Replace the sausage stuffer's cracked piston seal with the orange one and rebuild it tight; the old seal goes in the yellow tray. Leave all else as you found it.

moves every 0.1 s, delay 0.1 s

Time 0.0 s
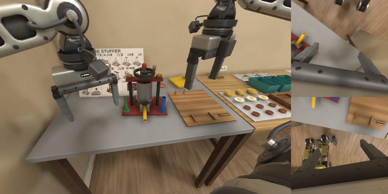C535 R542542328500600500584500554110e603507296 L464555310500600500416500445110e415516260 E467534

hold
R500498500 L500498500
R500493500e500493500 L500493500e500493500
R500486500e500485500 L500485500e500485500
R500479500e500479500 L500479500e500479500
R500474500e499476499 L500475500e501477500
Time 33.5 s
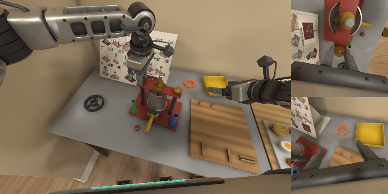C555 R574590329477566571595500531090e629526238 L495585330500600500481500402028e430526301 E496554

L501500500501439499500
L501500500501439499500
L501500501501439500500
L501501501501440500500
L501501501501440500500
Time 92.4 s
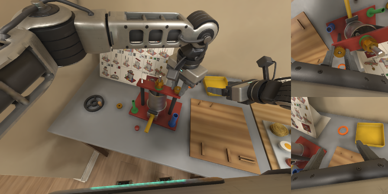C555 R574590329476566571595500531090e629526238 L529586318500600500436500577028e459527301 E496554

L500500500500442500500
L500500500500440499500
L500500500500439499500
L500500500500439499500
L500500500500440499500
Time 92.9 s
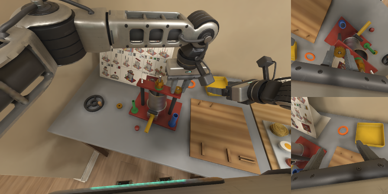C555 R574590329477566571595500531090e629526238 L529586318500600500402500481028e459526301 E496554

L501500500500440499500
L501501500500439499500
L501501500501439499500
L501501500501440499500
L501501500501440499500
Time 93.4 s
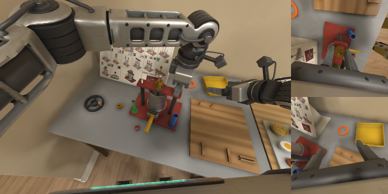C555 R574590329477566571595500531090e629526238 L529586317499600500474500403028e459525301 E496554

L501501500501439499500
L501501501501439499500
L501501501501440499500
L501501501501440499500
L501501501501439500500
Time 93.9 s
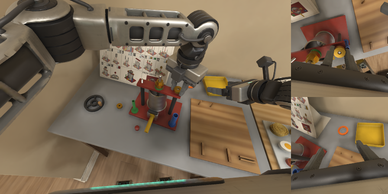C555 R574590329477566571595500531090e629526238 L529586317500600500582500443028e459524301 E496554

L501501501501439500500
L501501501501439500500
L500501501501440500500
L500501501501440500500
L500501501500439499500
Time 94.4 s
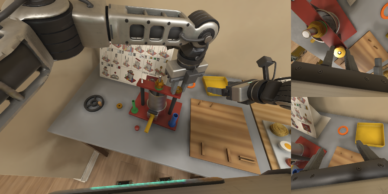C555 R574590329477566571595500531090e629526238 L529586317500600500587500549028e459522301 E496554

L500501501500439499500
L500501501500444500500
L500501501500465500500
L500501500500486500500
hold
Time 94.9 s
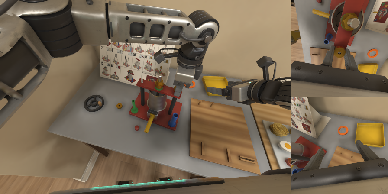C555 R574590329477566571595500531090e629526238 L529586317500600500529500596028e459521301 E496554

hold
L500497500
L500492500
L500484500500502500500
L500477499500505500500
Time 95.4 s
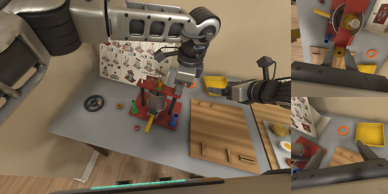C555 R574590329476566571595500531090e629526238 L529583317500600500529500596028e459520300 E496554

L499474496500510500500
L498476493500516500500
L497489487500520500500
L496506482500522500500
L495521479500528500500
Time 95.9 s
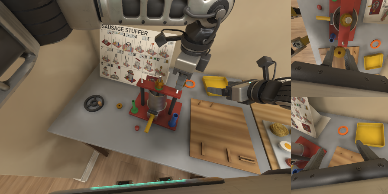C555 R574590329476566571595500531090e629526238 L528575312500600500556499583028e456515300 E496554

L495528479500535500500
L495530479500539501500
L496530480500540501500
L496529480500540500500
L496528481500540500500
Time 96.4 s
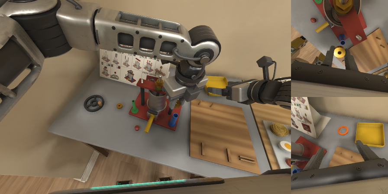C555 R574590329476566571595500531090e629526238 L525590301500600500596500526028e454523302 E496554

L495528481500541500500
L496528481500541500500
L496529481500540500500
L496530482500540501500
L496534484500540501500
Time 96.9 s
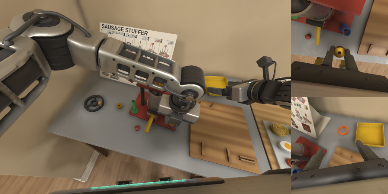C555 R574590329477566571595500531090e629526238 L523605292500600500592500460028e454530302 E496554

L497537485500540500500
L498541489500538500500
L498542492500533500500
L499536496500521500500
L499527499500510500500
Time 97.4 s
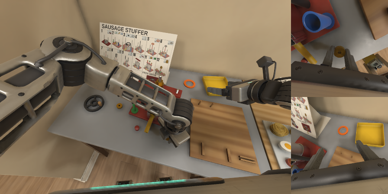C555 R574590329477566571595500531090e629526238 L522626285500600500547500412028e458540300 E496554

L500518500
L501511500
hold
hold
L500501500500500500520
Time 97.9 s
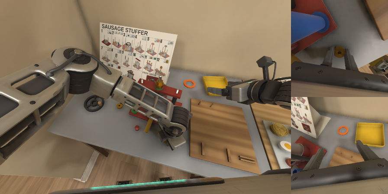C555 R574590329477566571595500531090e629526238 L522633285500600500543500410028e459545299 E496554

hold
hold
hold
L500499499
L500493499
L500484500
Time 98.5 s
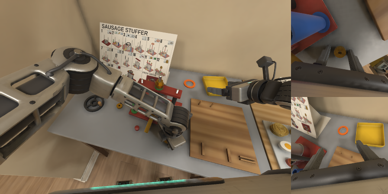C555 R574590329476566571595500531090e629526238 L522632285500600500542500409048e459544299 E496554

L500469501500503500500
L500456502500506500510
L498446505500510500500
L497442509500514500500
L496441516500517501500
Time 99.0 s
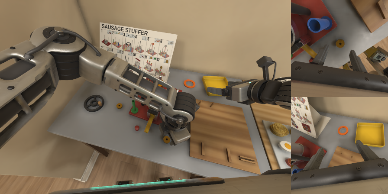C555 R574590329476566571595500531090e629526238 L521614286500600500535500406058e455534301 E496554

L495443522500518501500
L493447530500519500500
L491450535499520500500
L490451537499520501500
L491451537500519501500
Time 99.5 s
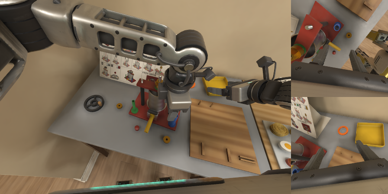C555 R574590329476566571595500531090e629526238 L518584300501600500501500400058e447518302 E496554

L492453536500518500500
L491456535500516500500
L492468532500512500500
L494483526500509500500
L496505518501507501500
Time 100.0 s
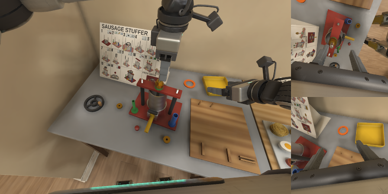C555 R574590329477566571595500531090e629526238 L513561318501600500471500404058e443510300 E496554

L498520511501505501500
L499524505500503500500
L499519502
L500511501
L500504500
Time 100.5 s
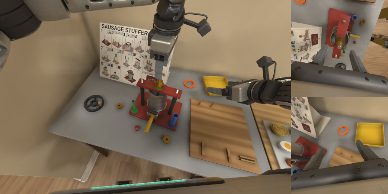C555 R574590329477566571595500531090e629526238 L512568324500600500464500407058e444514301 E496554

hold
hold
L500507500
L500515499
L500526499
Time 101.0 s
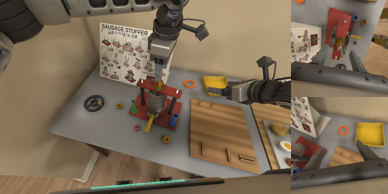C555 R574590329476566571595500531090e629526238 L512572324500600500464500407058e443516301 E496554

L500533500501500500500
L500535500
L500531499
L500523499
L500514500
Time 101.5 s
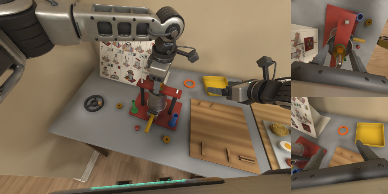C555 R574590329476566571595500531090e629526238 L512588324500600501464501407058e443524302 E496554

L500506500
L500501500500500500460
L500500500500500500460
L500500500500500500460
L500500500500500500490
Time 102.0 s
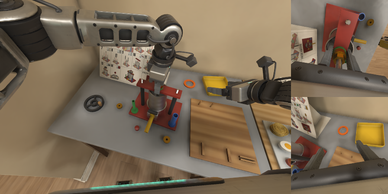C555 R574590329477566571595500531090e629526238 L512590324500600501464501407036e444525302 E496554

L500499500500500500490
L500496500500500500490
L500491500
L500483500
L500477500
L500473500
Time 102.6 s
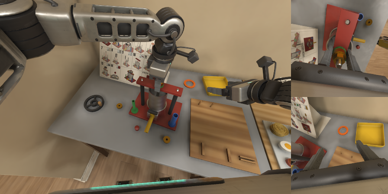C555 R574590329476566571595500531090e629526238 L512584324500600501464501407036e443522302 E496554

L500472500
L500472500
L500472500
L499470501
L498470504
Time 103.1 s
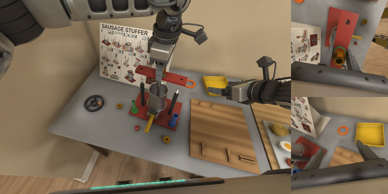C555 R574590329476566571595500531090e629526238 L512569324500600501464501407036e443514301 E496554

L493478514
L489491524
L483508535
L479522542
L475532544500499500500
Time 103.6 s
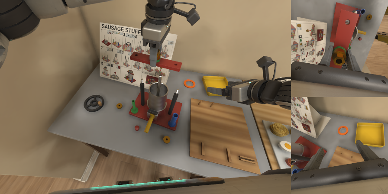C555 R574590329477566571595500531090e629526238 L506566336500600500464500407036e443513301 E496554

L473537541
L469540535
L463541528
L458541519
L455541511500499500500
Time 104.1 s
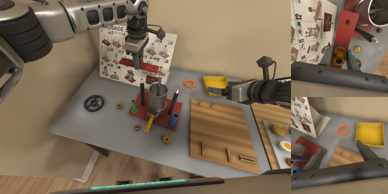C555 R574590329476566571595500531090e629526238 L486589355500600500465500406036e437528302 E496554

L453540503
L452539498
L454541495
L459544495500499500500
L469547496
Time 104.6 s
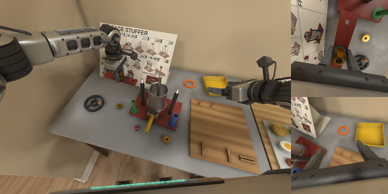C555 R574590329476566571595500531090e629526238 L464610355500600500465500406036e423536299 E496554

L478547498
L489539498
L497528499
L500517500
L500510500
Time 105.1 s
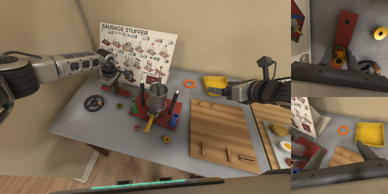C555 R574590329477566571595500531090e629526238 L456631353500600500466500406036e421548296 E496554

L500504501
hold
hold
hold
R499496494496501499500 L501501499500500500522
R496492488491503498500 L501500499
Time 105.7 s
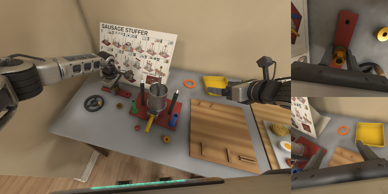C555 R574590329477566571595500531090e629526238 L456632354500600500466500406036e422549296 E496554

R482491482483505496500 L500494499
R467492477475508494500 L499486500
R455494475470510493500 L499477501
R449494475468513494500 L500467500
R444493477472516496500e462518591 L504457498500495500500e489473503
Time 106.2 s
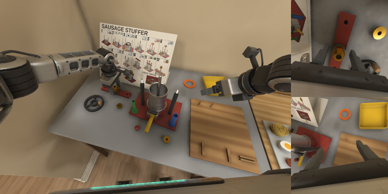C555 R562587319490588546598501520090e627531254 L456627354500600501466501406058e420546296 E496554

R441492478480518498500 L508450495500487500476
R439491481493518499500 L517447490500480500500
R439491485506518499500e438505561 L526448485500475500500
R443492489517517497500e427489557 L532454483499474500500
R449492493524515495500e417475550 L532463483499474500500
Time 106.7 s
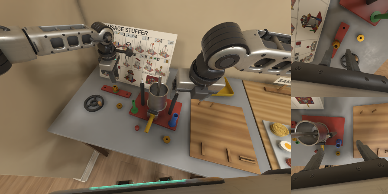C555 R531582308503597523599499488090e601538294 L463601350500600501492501400034e416531297 E496554

R454493496526512494500e410467538 L532468482500473499500
R461499502525510494500e413469522 L536464480500469499500
R470507510523508494500e426474509 L540461477500466500500
R486515519519506495500e450480501 L543460477500465500500
R499519524515504495500e471483499 L543460478500465499500
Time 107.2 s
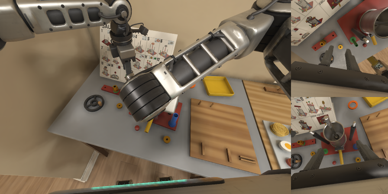C555 R508582309524574563594499466090e552521311 L484578338500600501550501414034e425517299 E496554

R505519522508502497500e488491499 L543461477499467499500
R505514515 L542463477499469500500
R504507507 L539471479500475500500
L534485481500481500500
L524504487500486499500
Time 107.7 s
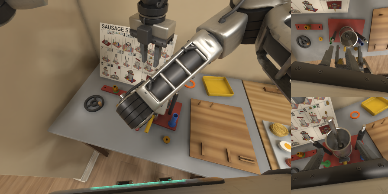C555 R509589317528566570593500463090e549520311 L504561328500600501586501449034e438509300 E496554

R499500500 L514519493500490499500
L506524497500494500500
L502519499
L500510500
L500503500
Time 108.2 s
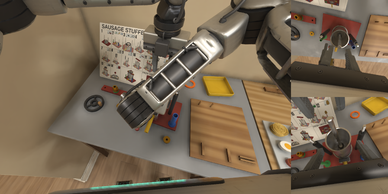C555 R509589317528566570593500463090e550520311 L512568324500600500593500464034e444511300 E496554

hold
hold
R501504504 L500508500
R503508508 L500517501
R506513513 L500526501
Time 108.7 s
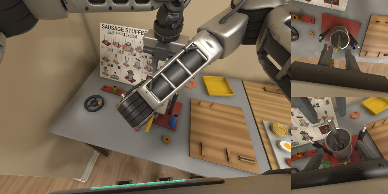C555 R510590318528566570593500463090e550520311 L512571324500600501593500464034e444512301 E496554

R507516516 L500530500
R507517516 L500525499
R506514515 L500516500
R504510511 L500507500
R503507507
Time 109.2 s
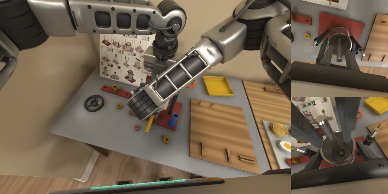C555 R513598326528566570593500463090e554523311 L512583324500600500593500463034e444518302 E496554

hold
R500501501
hold
R500500500500500500460 L500500500500500500466
R500500500500500500460
R500500500500500500460
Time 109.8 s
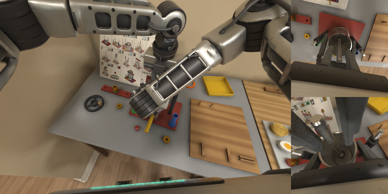C555 R513600327528566570593500463088e555524311 L512583324500600501593500463022e444518302 E496554

R501500499500500500490
R501501499500500500490 L500498500
R501503499500500500490 L500495500
R501505500 L500490500
R501507500 L500483500
R501508499 L500475500
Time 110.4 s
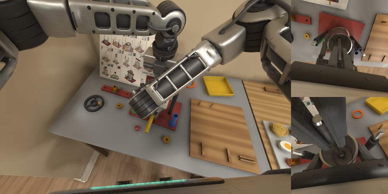C555 R513599327528566570593500463080e555525311 L512582323500600501593500463012e443518302 E496554

R501508499 L500469500
L500459500
L500459500
L500463500
L500467500500500500500
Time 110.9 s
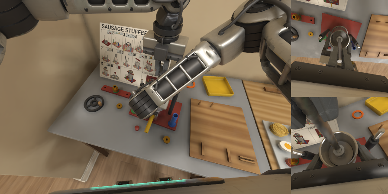C555 R513599327528565570593500463079e554525311 L512569323500600500593500463012e443512301 E496554

L500467500
L501467500
R501507499 L501467500
R501505499e500500500 L500467500
R501503499e501499500 L500470500
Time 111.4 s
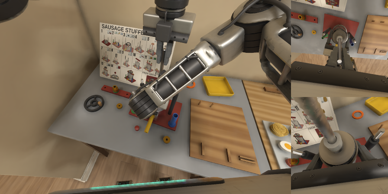C555 R513599327528566570593500463079e554524311 L512553324500600500593500463012e444504299 E496554

R501501499e501497500 L500480499
R501500499 L501487500
L500492499
hold
hold
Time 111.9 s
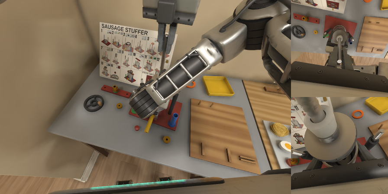C555 R513599327528566570593500463079e554523311 L512548324501600501593500463012e445502297 E496554

hold
R501500500500500500510
hold
hold
R500501500
R499498497
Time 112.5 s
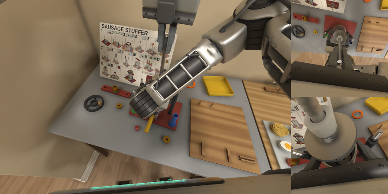C555 R513599327528566570593500463089e554523311 L512548324501600501593500463012e445502298 E496554

R497494492
R493485485
R490477477
R489476474498499501500
R490482478493496503500 L500497500
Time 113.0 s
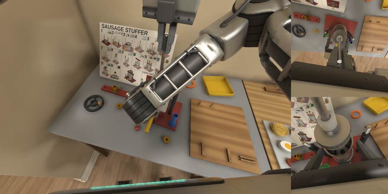C555 R510591318527567569593500464089e551521311 L512548323500600500593500463012e445502298 E496554

R491488481485492505500e517487498
R490491480476486507500
R487492476470480507460 L500494499
R485493473469475505500 L500487499
R483497472472470502500 L496479498500499500500
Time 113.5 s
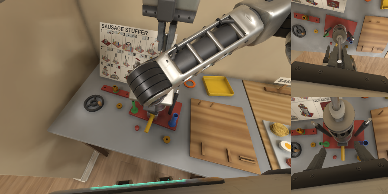C555 R504585306503592538600499493050e567516309 L512546323500600500593500464012e445501297 E496554

R481504472478466499500 L489480494
R479510475491463499500 L479486489501498500500
R477514479505462502500e487506504 L467498484
R478515483516464508500 L458511479500498500500
R478513486522469515500 L453524476499497500500e447508493
